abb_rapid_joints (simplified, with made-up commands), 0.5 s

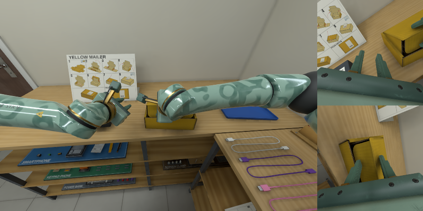R joints 116 22 -99 115 74 -87 35, 572 0 120, 72 21 -66, 68 -2 73, 45. L joints 123 46 -111 135 52 -85 83, 567 143 149, 89 -14 -44, -39 -73 -56, 30. Torso joints 214. Base. Head 0 37. Camera 209 0 411, 80 0 -60, 0 -100 0
T_ROB_R: MoveAbsJ [115.6,21.6,-99.0,114.7,74.1,-87.1,34.5], v10, fine, tool0;
T_ROB_R: g_MoveTo 44.6;
T_ROB_L: MoveAbsJ [123.2,46.4,-111.3,135.0,52.4,-85.3,83.4], v10, fine, tool0;
T_ROB_L: g_MoveTo 30.2;
Set_torso [214.2];
Set_base [0.0,0.0,0.0];
Set_head [0.1,37.2];

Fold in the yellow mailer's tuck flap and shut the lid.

T_ROB_R: MoveAbsJ [117.2,19.2,-97.2,106.2,92.3,-87.0,26.7], v80, fine, tool0;
T_ROB_R: g_MoveTo 43.8;
T_ROB_L: MoveAbsJ [124.5,44.2,-113.3,134.0,51.9,-85.8,73.8], v20, fine, tool0;
Set_base [0.0,0.1,0.0];
